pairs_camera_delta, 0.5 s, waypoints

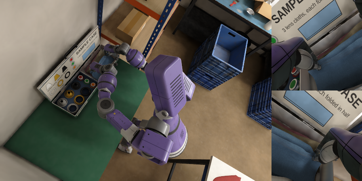R -236 -290 1310, -31 29 90, -80 -59 -9, 0, tips 15 41 124, 16 56 126, 7 45 63, -10 43 56. L -316 -155 1231, -39 27 88, 78 61 16, 0, tips 14 -42 126, 16 -56 127, 7 -45 63, -10 -43 56. Base. Camera 1175, 25 -38 -89

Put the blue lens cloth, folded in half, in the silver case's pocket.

R: position x=-8 y=-2 z=+4 rotation rx=-0.9 ry=+0.4 rz=-1.0 thumb thumb_x=+4 thumb_y=+29 thumb_z=-14 index index_x=+6 index_y=-30 index_z=-15 middle middle_x=+0 middle_y=+0 middle_z=+0 ring ring_x=+0 ring_y=-1 ring_z=+0 | L: position x=-9 y=-3 z=+4 thumb thumb_x=+4 thumb_y=-34 thumb_z=-15 index index_x=+6 index_y=+34 index_z=-16 middle middle_x=+0 middle_y=+1 middle_z=+1 ring ring_x=+0 ring_y=+1 ring_z=+0 | base forward=+0 left=+0 turn_left=+0.0
